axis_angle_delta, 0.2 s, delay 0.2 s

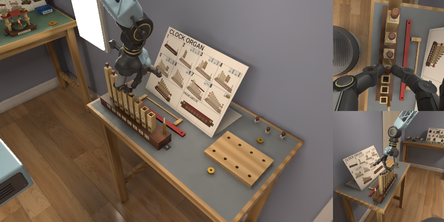R 610 11 197, 7 26 -96, 100 -2 6, 11, tips 0 -19 176, 30 116 164, 0 14 178, -30 116 164. Camera 124 -609 796, 54 49 -68, 67 -74 0

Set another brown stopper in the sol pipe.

position: 0.2 -0.2 -0.7; rotation: -0.26 -0.24 -0.94 1.3; gripper: 0.0; thumb: 0.0 0.2 -0.1; index: 0.0 0.3 -0.3; middle: 0.0 -0.3 -0.2; ring: 0.0 0.0 0.0
